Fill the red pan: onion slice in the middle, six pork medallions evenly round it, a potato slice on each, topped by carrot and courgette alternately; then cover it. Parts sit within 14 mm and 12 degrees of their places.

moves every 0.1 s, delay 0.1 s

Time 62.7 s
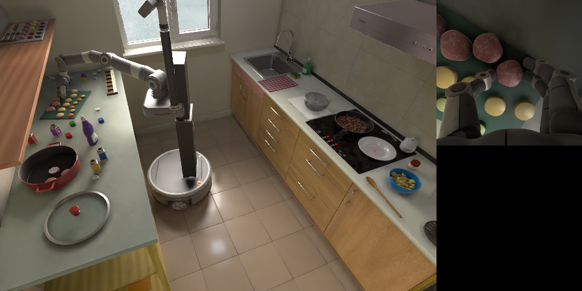C543 R194770685469594484453500588053t500462675i530535677m500538678r470615665e312694677

R500488500t500504499i500498500m500494499r500492505
R501484499i500498500
R503484495499499501500r500494503
R505486489499499502500t500504500
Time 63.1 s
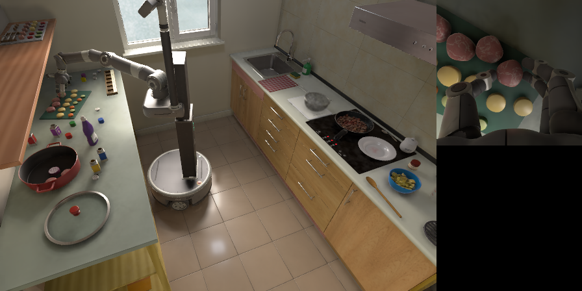C543 R195764685469594484453500588051t500463675i530533677m500537678r470605671e313690677

R509487482498499503500i500499500m500494499r500496502e517466511
R513487474498499504500e520462513
R516488468498499504500
R519488459498498504500
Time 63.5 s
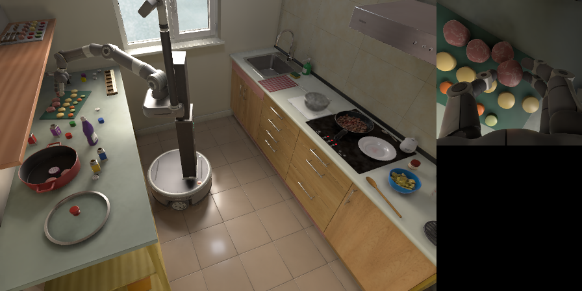C543 R198760678465592482452499588051t500463676i530532677m500537678r470601673e319678681

R521488453499498504500
R521489451499498503500
R520490452499498502500
R520491452499497501500
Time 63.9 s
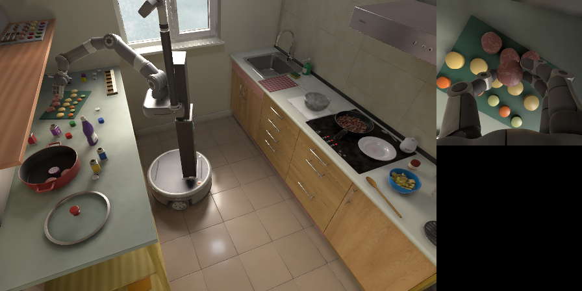C543 R206754658460589479450498587051t500463676i530532677m500537678r470601673e327661679

R520491451499497501500
R520491451500498501500e510480484
R520491451500498501500
R519491451500498501500
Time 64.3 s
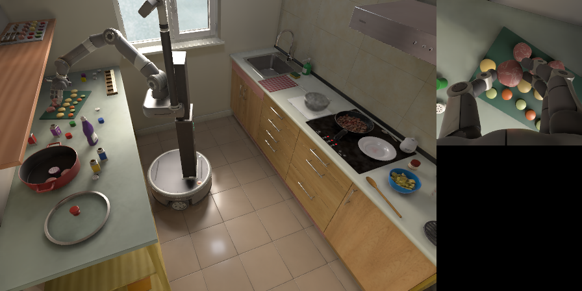C543 R215750636459588477447497585051t500463676i530532677m500537678r470601673e333651672

R519492451500498501500
R519493451500498501500
R519493451500498501500
R518494451500498502500
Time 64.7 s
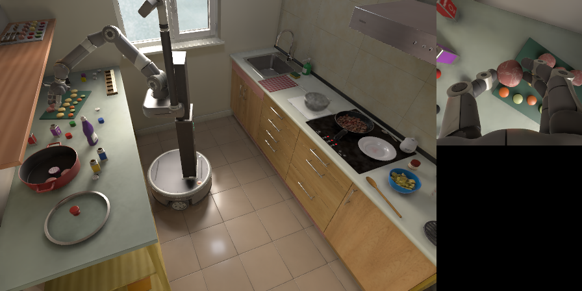C543 R225747612457587476444495583051t500463676i530532677m500537678r470601673e337642658

R518495450500498502500t500505499i500499500m500493499r500499500
R517495450500498501500e505493475
R516496450500498501500e504496475
R516497450500498501500e504496472
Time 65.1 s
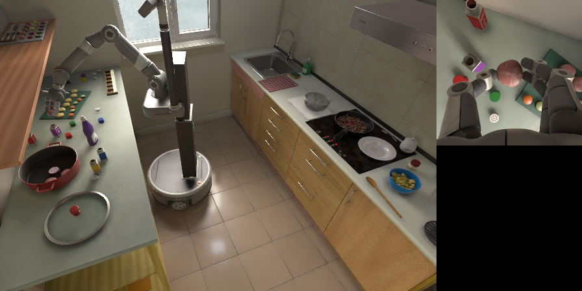C543 R231745592456586475442494582051t500463676i530531677m500537678r470600674e339639649

R516497449500498502500e504497471
R515498448500498502500e503499470
R514500449501498502500e502502469
R514500449501498502500
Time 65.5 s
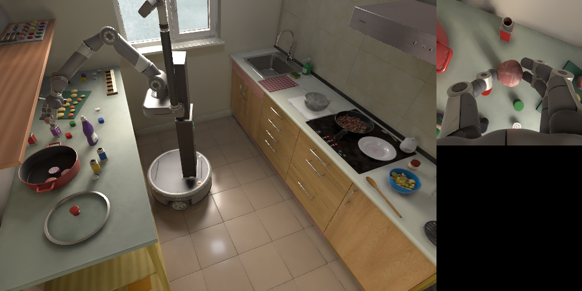C543 R238744569455585474440493580051t500463676i530531677m500537678r470599674e341638636

R514501449500498502500
R513502449
R512503449500498501500
R511503448500498502500
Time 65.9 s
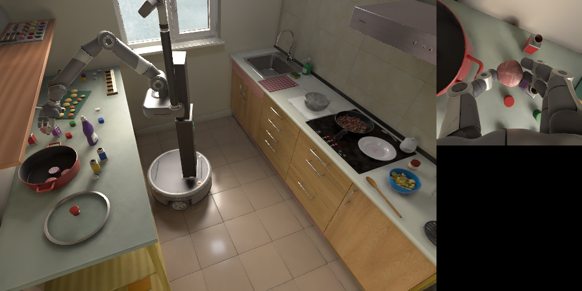C543 R244744547454584473438491578051t500463676i530531677m500537678r470599674e342640622

R511504449500498502500
R511503448500498502500
R511504448e500517469
R511504449e499519469
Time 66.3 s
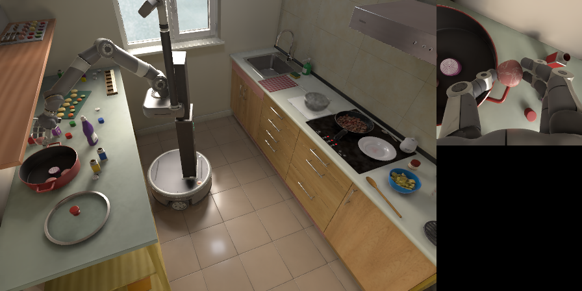C543 R249746523453584472436489576051t500463676i530531677m500537678r470599674e342645608

R511504449e500521468
R511503448e501523468
R511503448e501527468
R510502448499499500500e501531468
